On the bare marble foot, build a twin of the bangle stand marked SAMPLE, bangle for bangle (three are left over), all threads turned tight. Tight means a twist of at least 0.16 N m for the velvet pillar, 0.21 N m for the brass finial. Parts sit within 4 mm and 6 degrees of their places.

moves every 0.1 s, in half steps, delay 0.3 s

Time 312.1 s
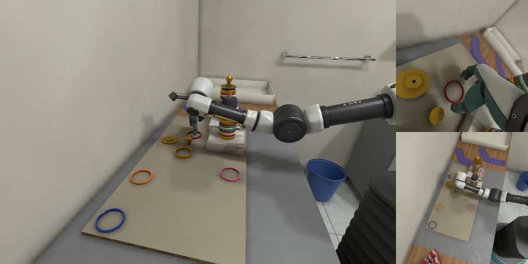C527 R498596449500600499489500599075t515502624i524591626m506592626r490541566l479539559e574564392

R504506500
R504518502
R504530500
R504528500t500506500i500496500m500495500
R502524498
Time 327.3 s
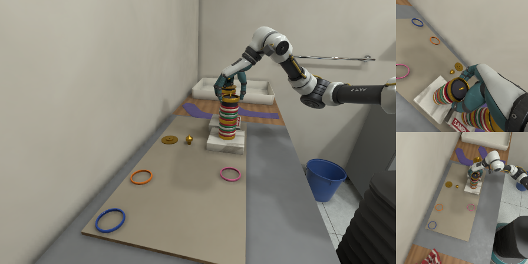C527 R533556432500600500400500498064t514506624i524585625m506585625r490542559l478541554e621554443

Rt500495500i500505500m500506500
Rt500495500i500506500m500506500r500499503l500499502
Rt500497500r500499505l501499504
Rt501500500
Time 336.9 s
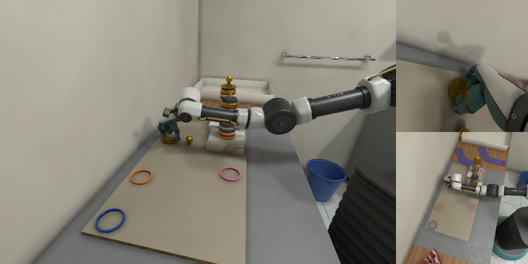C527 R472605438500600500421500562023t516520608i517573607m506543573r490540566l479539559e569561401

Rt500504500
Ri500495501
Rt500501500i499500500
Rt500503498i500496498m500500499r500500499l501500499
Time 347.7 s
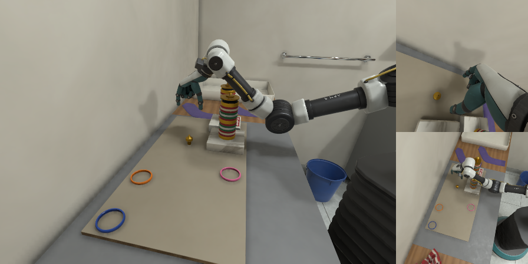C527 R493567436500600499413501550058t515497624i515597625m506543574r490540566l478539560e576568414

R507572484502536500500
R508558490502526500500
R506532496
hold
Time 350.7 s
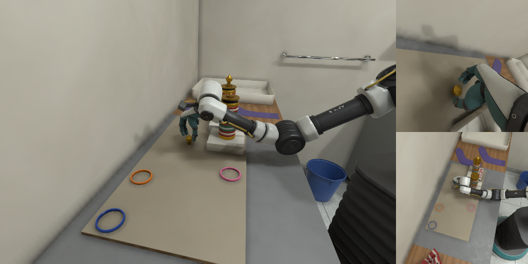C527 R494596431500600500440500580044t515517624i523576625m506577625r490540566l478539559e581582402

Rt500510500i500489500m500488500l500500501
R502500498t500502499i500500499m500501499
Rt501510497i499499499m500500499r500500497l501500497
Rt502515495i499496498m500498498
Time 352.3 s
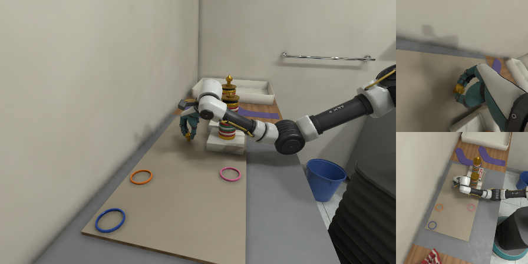C527 R494594431500600500440499580023t515528624i524566625m507566625r491540558l479539553e581581402

R500494498t502518494i498488497m500491497r500501499
R489490487500490500500l500501499
R481486475500478500500
R482484463500466500500
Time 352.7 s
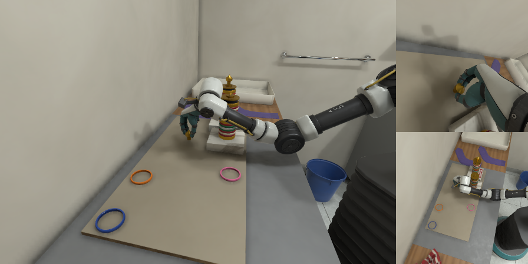C527 R494594431500600501440500580022t515529624i524566625m506565625r490541557l478540552e581581402

R492486458500462500500
R508472464500460502500
R519454471500458500500
R525432483500458500500
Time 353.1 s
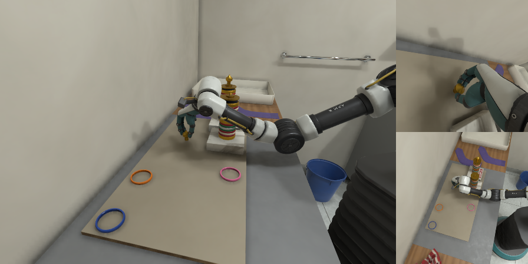C527 R491592426500600500429500570022t515529624i524566625m506565625r490542556l478541551e580580401

R521428487498458500500
R509448482498462500500
R499474474498466500500
R495492476500478500500
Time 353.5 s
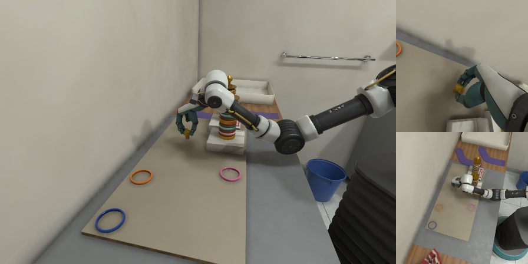C527 R493584421500600501413500549022t515529624i524566625m506565625r490542556l478541551e581580405

hold
R502494498500498500500
hold
R504496500
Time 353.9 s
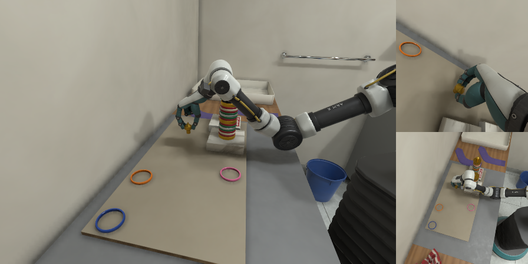C527 R493579418500600500405500532022t515529624i524566625m506565625r490542556l478541551e580579405

R504494498
R502484498e500488500
R502470498e502472500
R502456500500500502500e506456500
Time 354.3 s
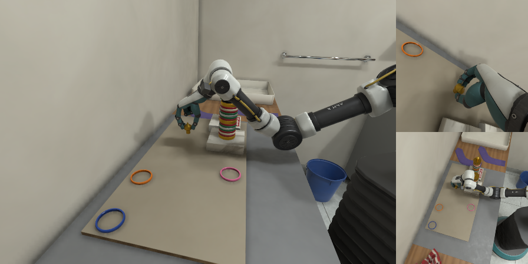C527 R493579418500600500405500531022t515529624i524566625m506565625r490542556l478541551e580579406

R504448498e508446498
R504440498e506438496
R504436498e502434496
R502438498e502436496
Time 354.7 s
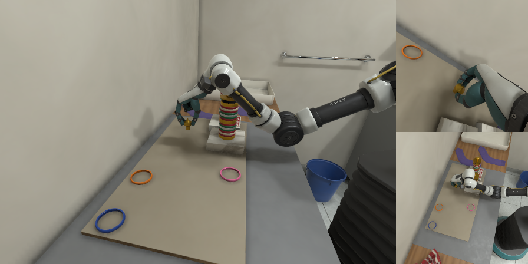C527 R493574418499600500405499531022t515529624i524566625m506565625r490542556l478541551e580575405

R502444498e504440498
R502448498e506442498
R502448500e506442498
R504452498e506444500
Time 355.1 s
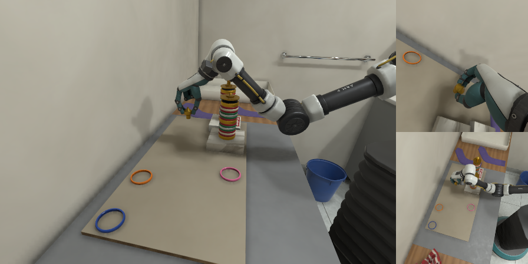C527 R493563418499600500405499531022t515529624i524566625m506565625r490542556l478541551e581563404

R502450498e506444500
R502448498e504442498
R502448498e504444500
R504450498e504444500
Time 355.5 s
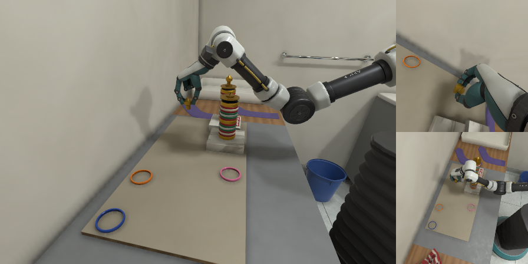C527 R493553418499600500405499531022t515529624i524566625m506565625r490542556l478541551e582550403

R504450498e504444500
R502448498e504444500
R502450498e504444500
R502450498e504444500
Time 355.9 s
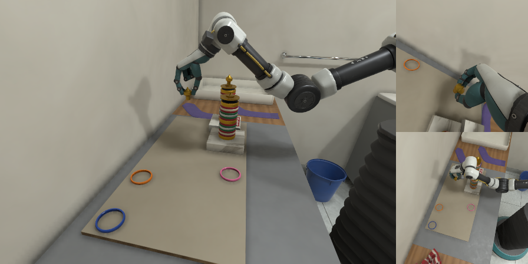C527 R493545418499600500405500531022t515529624i524566625m506565625r490542556l478541551e583542403

R502446498e502442500
R504446498e502442500
R504448498t503519495r500501500e502444500
R504452498e502446502
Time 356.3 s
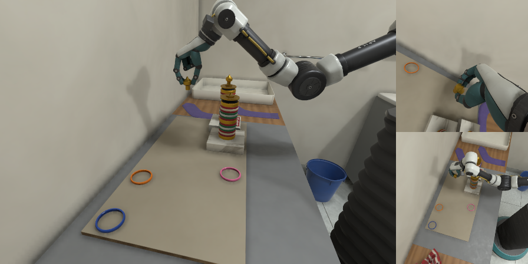C527 R493536418499600500405499531022t515529624i524566625m506565625r490542556l478541551e583532402

R502458498500500500500e504450502
R502468498e502462502
R502480498e502478502
hold
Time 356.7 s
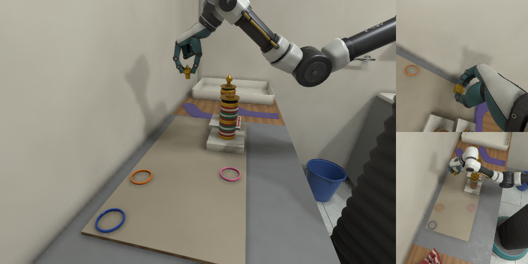C527 R493527418499600500405499531022t516528624i524566625m506565625r490543556l478541551e584522402

hold
hold
hold
hold
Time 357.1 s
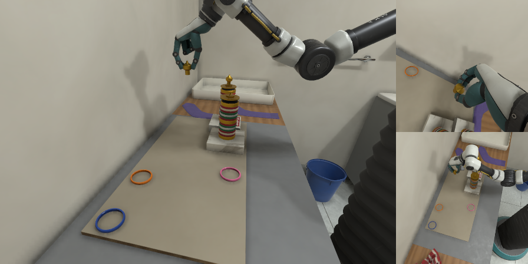C527 R493525418500600500405500531022t516528624i524566625m506565625r490543556l478541551e585517402

R524492507500486500500
R543492512500470500500
R553498515500458500500
R545504512500454500500
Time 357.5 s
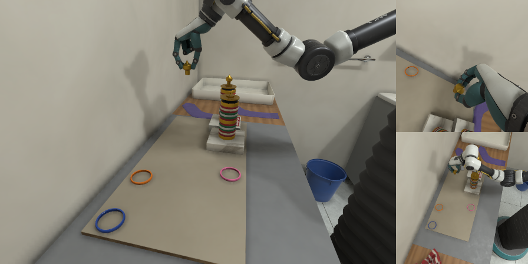C527 R494525418500600500404500529022t516528624i524566625m506565625r490543556l478541551e585518403

R536510508500454500500
R530512507500454500500
R530512507500456500500
R530512509500456498500
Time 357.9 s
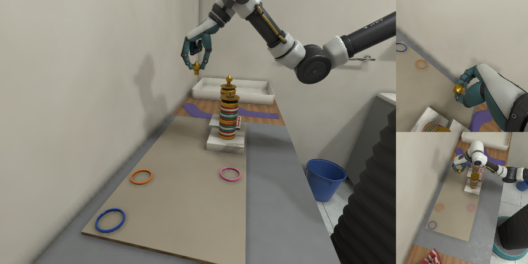C527 R502526421500600500400500501022t516528624i524566625m506565625r490543556l478541551e592522415

R531510511498456498500
R531508513498454500500
R533508512498454500500
R533506512500456500500
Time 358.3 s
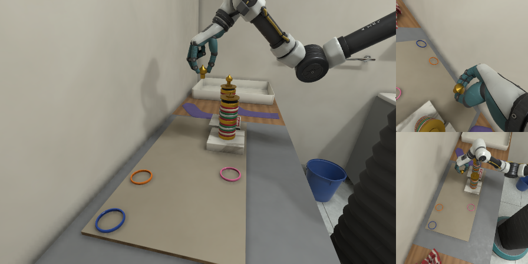C527 R506529422500600501403500477022t516528624i524566625m506565625r490543556l478541551e596523423

R535504512500456500500
R537500512500456500500
R543500514500456500500
R545498514500456500500
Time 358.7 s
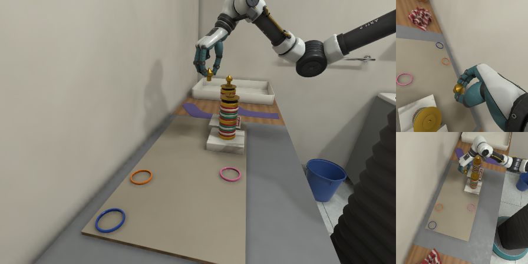C527 R513532425500600500416500447022t516528624i524566625m506565625r490543556l478541551e602519435

R549498516498456500500
R551498514498456500500
R553500515500456500500
R553504513500456500500
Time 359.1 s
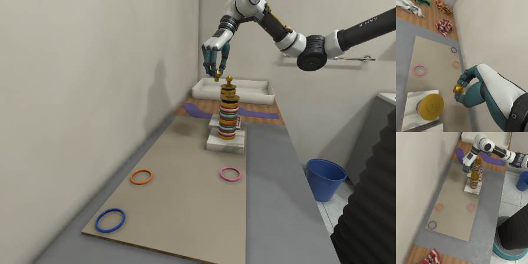C527 R520532428500600500434500425022t516528624i524566625m506565625r490543556l478541551e607515444

R549514512500458500500
R540524508500460498500t501519494i498488497m500493498
R524518503500474498500
hold
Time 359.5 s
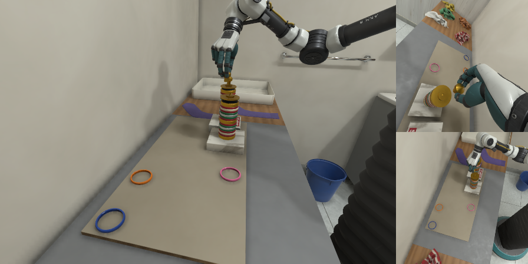C527 R528534431500600500455500411022t516528624i524566625m506565625r490543556l478541551e611512449

R504496498500498500500
hold
hold
R502508498
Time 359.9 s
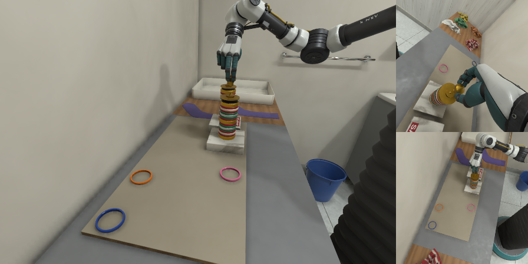C527 R532537432500600500469500405022t515529624i524566626m506565625r490543556l478541551e612511451

R502520498
R504528498
R504524498
R502514498
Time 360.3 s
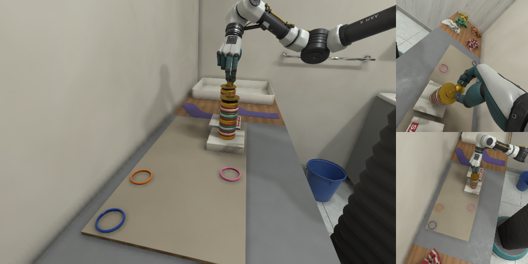C527 R532539432500600500469500405022t515529624i524566626m506565625r490543556l478541551e613512451

hold
R502496498
hold
hold
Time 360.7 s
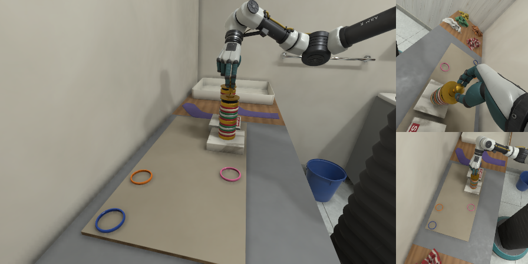C527 R532543432500600500469500405022t515529624i524566626m506565625r490543556l478541551e613513450

R502498498
R502502498
R502506498
R502508498
R502510498
R504510498t503519494i498488496m500492497
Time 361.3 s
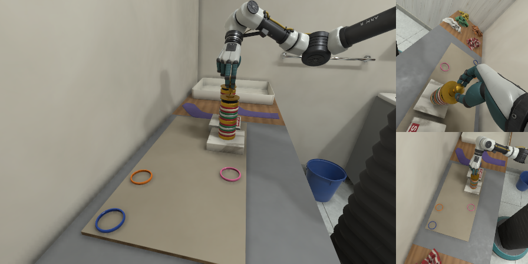C527 R532543432500600500469500405022t515529624i524566626m506565625r490543556l478541551e614513450

R504506498
hold
R502496498
hold
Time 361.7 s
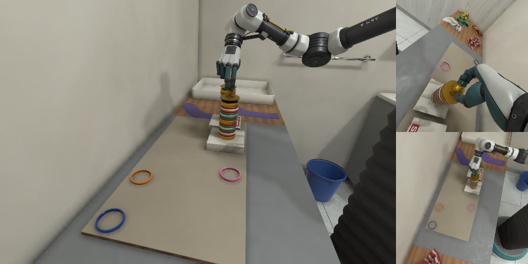C527 R532545432500600500469500405022t515528624i524565625m506564625r490543556l478541551e614514450

hold
hold
hold
hold
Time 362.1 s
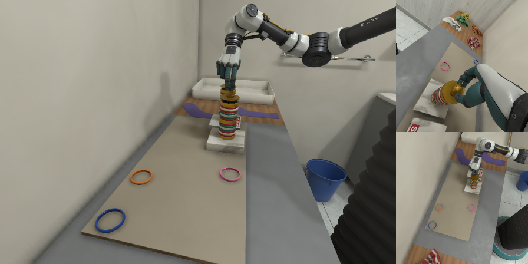C527 R532545432500600500469500405022t515528624i523565625m506564625r490543556l478541551e614514450

R502498500502538500500t504524492i498487496m500492497
R502498502502574500500t505530489i498484495m500489496
R504496502502598500500t504531488m500489495
R504496500500594502500i498483494
R502498500500590502500t504529488m499488495
